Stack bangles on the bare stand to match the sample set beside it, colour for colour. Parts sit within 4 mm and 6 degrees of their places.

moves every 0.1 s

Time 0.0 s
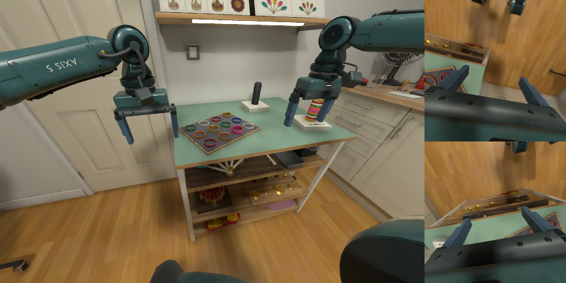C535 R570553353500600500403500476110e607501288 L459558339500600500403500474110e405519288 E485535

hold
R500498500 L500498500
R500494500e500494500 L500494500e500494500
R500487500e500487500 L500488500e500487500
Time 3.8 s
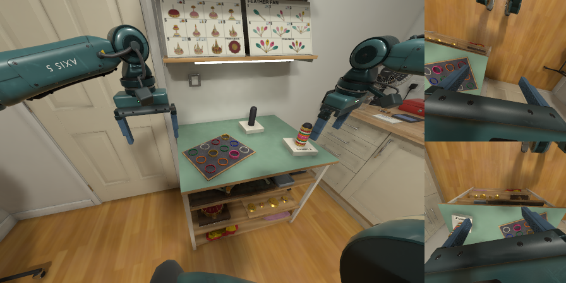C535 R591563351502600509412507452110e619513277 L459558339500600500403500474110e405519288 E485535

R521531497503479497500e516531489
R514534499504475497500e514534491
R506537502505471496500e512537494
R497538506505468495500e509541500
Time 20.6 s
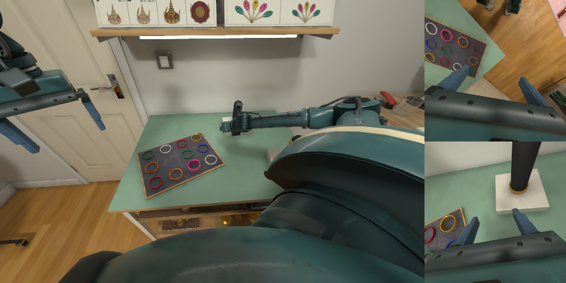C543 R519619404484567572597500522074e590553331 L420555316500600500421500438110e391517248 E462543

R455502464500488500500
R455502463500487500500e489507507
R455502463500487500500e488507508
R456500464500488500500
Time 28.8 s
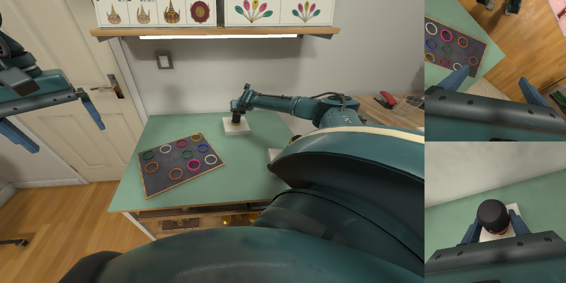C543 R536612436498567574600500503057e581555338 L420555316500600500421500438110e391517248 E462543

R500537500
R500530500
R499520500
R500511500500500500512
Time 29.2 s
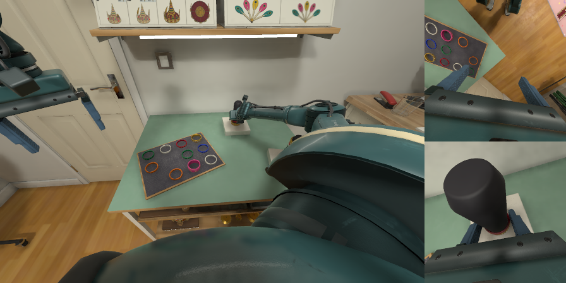C543 R536625436498567574600500503057e578560338 L420555316500600500421500438110e391517248 E462543

hold
hold
hold
hold
hold
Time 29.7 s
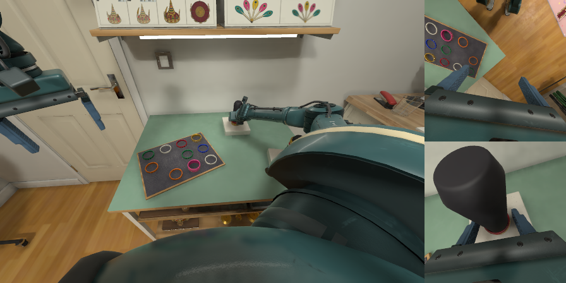C543 R536626436498567574600500503069e577560339 L420555316500600500421500438110e391517248 E462543

R501495491500500500505
R501489481500499500500
R501484472500497500500
R500481466500497500500
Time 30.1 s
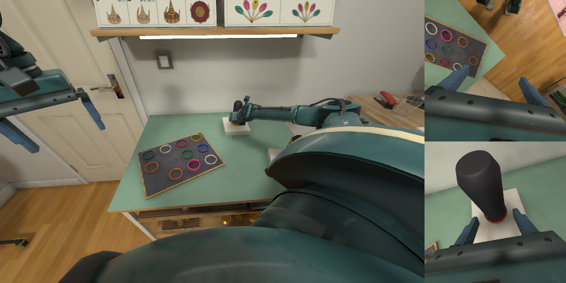C543 R537621428496567574600500505074e584556336 L420555316500600500421500438110e391517248 E462543

R497482462500496500500
R491487460500495500500
R481495458499493500500
R471502457499492500500
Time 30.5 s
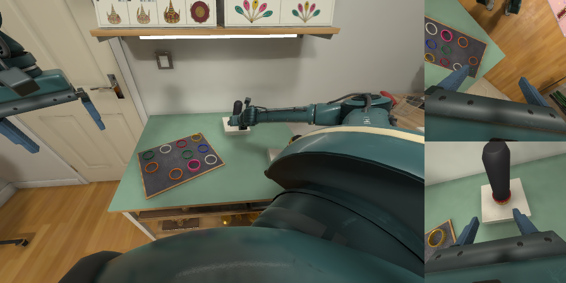C543 R533616413491567574599500512074e592550330 L420555316500600500421500438110e391517248 E462543

R467506457500492500500
R466508456500492500500
R467507457500491500500
R466508456499490500500
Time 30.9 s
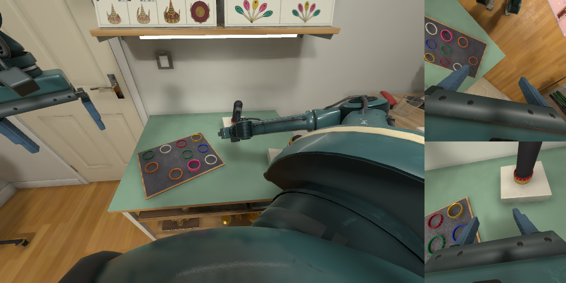C543 R517619393481567572597500526074e592551330 L420555316500600500421500438110e391517248 E462543

R467508457500491500500
R468510458500491500500
R468512458500492500500e487514508
R470512461500493500500
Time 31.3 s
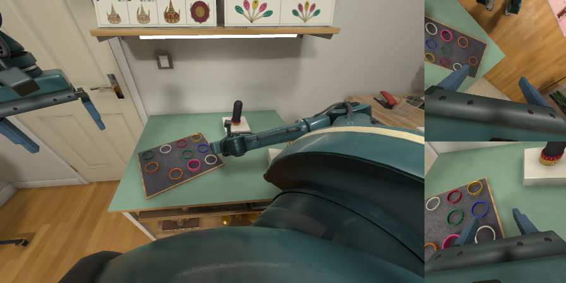C543 R503623375472567569593500537074e588556332 L420555316500600500421500438110e391517248 E462543

R475510468500494500500
R483508478499496500500
R491505488
R497502496500499500500
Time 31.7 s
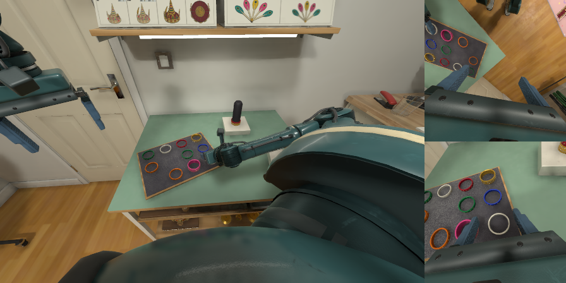C543 R497626367469567568591500541074e584561334 L420555316500600500421500438110e391517248 E462543

hold
hold
R500509501
R500518501
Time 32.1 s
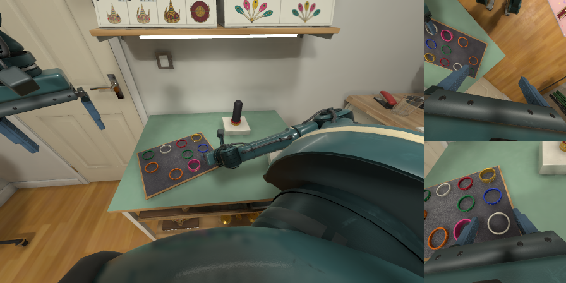C543 R497628367469567567591500542074e584562334 L420555316500600500421500438110e391517248 E462543

R501522502
R501519502
R500514501
R500508500
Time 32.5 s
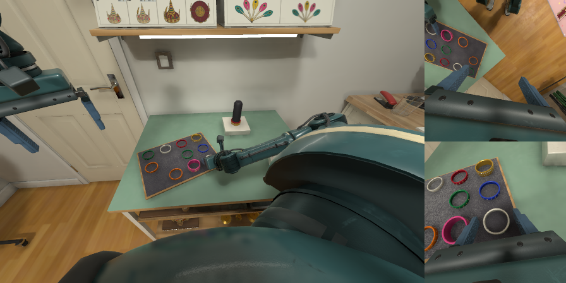C543 R497635368469567568591500542074e582565334 L420555316500600500421500438110e391517248 E462543

R500504500
hold
hold
R500500500500500500479
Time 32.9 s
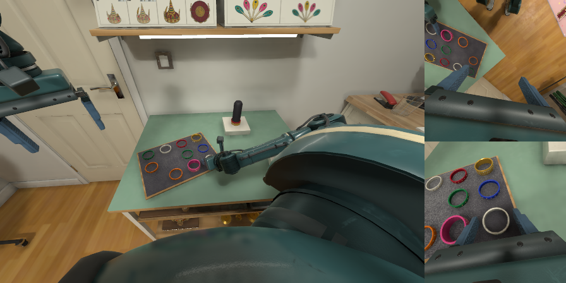C543 R497636368469567567591500542074e582566334 L420555316500600500421500438110e391517248 E462543

hold
hold
hold
hold
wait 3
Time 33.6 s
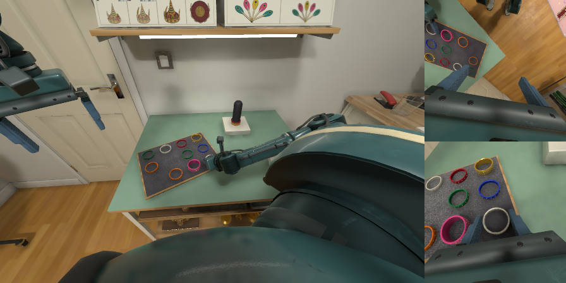C543 R497636368469567568591500542058e582566334 L420555316500600500421500438110e391517248 E462543

R500490500
R501478501
R503467505
R506463511500501500500
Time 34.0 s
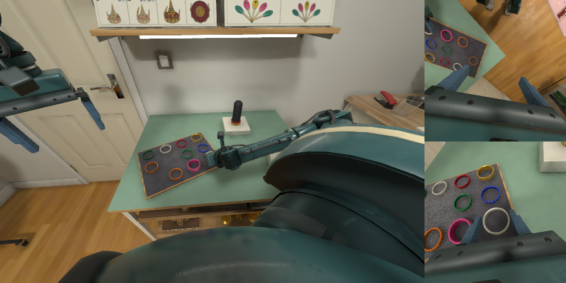C543 R498628369469567568591500542058e584562334 L420555316500600500421500438110e391517248 E462543

R512462521500504500500
R517464530500506500500
R520467536500507500500
R522469539500507500500
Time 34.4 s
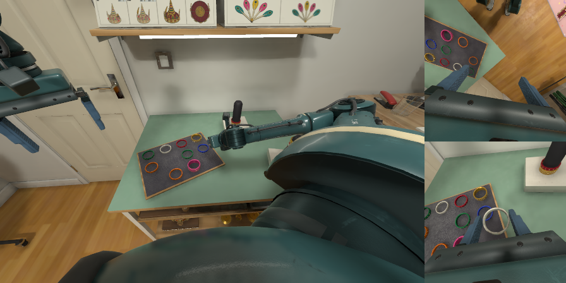C543 R504613380474567569594500535058e589553332 L420555316500600500421500438110e391517248 E462543

R523469541500507500500
R522470540500507500500
R522471540501507500500
R523471541501508500500
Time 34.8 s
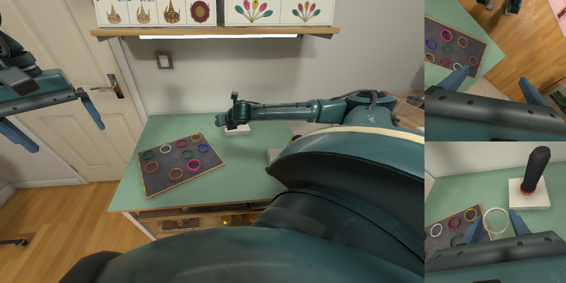C543 R514600397481567572597500525058e592548330 L420555316500600500421500438110e391517248 E462543

R524474542500508500500
R525477544500508500500
R525483546500508500500
R525489546501507500500
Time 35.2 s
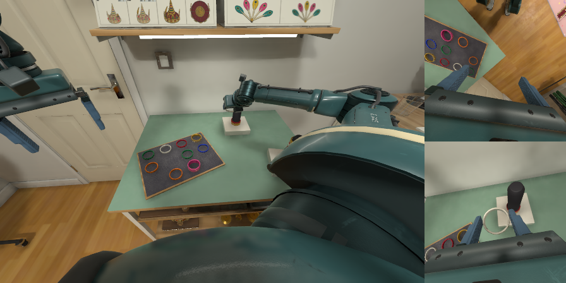C543 R524591415489567573599500514058e591547331 L420555316500600500421500438110e391517248 E462543

R526495547501507500500
R525499545501507500500e486502511
R520501536500506500500
R515500526501504500500
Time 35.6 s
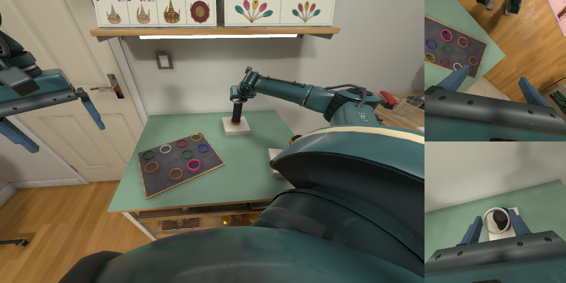C543 R534590433496567574600500505058e586548335 L420555316500600500421500438110e391517248 E462543

R508501513500502499500
R503501505500501499500
hold
hold
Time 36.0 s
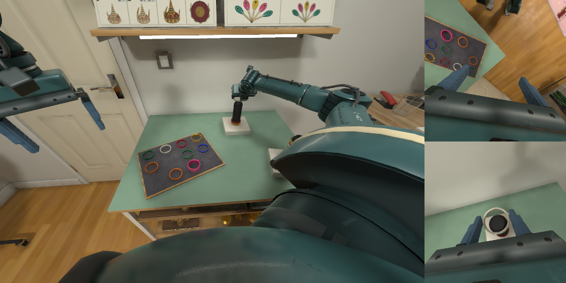C543 R536590436498567574600500503058e584549337 L420555316500600500421500438110e391517248 E462543

R500510499
R501521499
R500530500
R500535500
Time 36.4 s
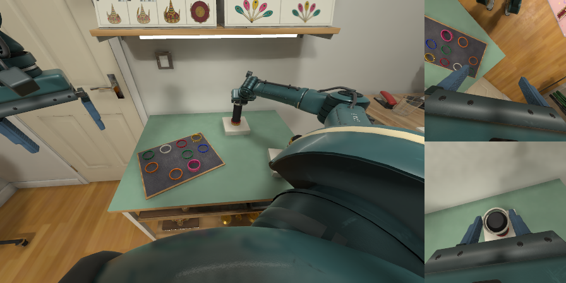C543 R536597436498567574600500503058e584551337 L420555316500600500421500438110e391517248 E462543

R500542500
R500545500
R499544500
R500539500
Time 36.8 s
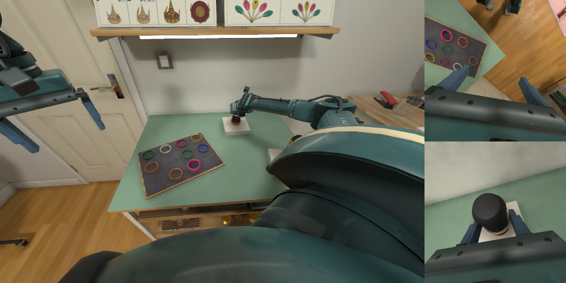C543 R536615436498567574600500503058e580557338 L420555316500600500421500438110e391517248 E462543

R500528500
R500516500500500500512
R500506500
hold
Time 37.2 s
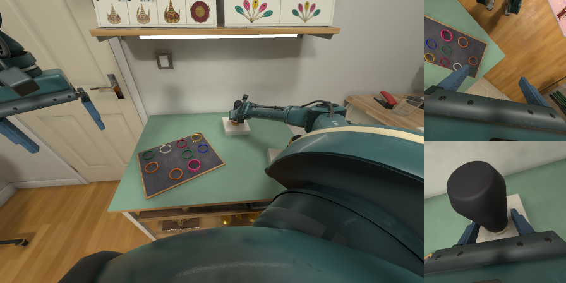C543 R537624436498567574600500503070e578560338 L420555316500600500421500438110e391517248 E462543

hold
hold
hold
R500494490500500500504
R501487478500499500500
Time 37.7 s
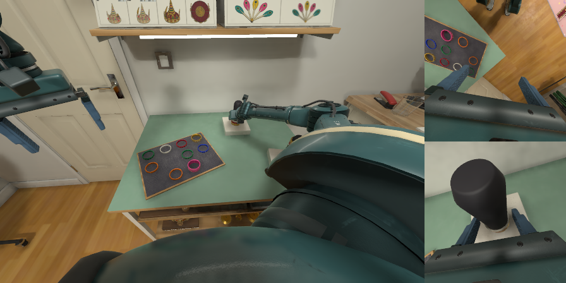C543 R536622433498567574600500503074e579559337 L420555316500600500421500438110e391517248 E462543

R502481467
R499479463500498500500
R487483463500496500500
R474489467500494500500
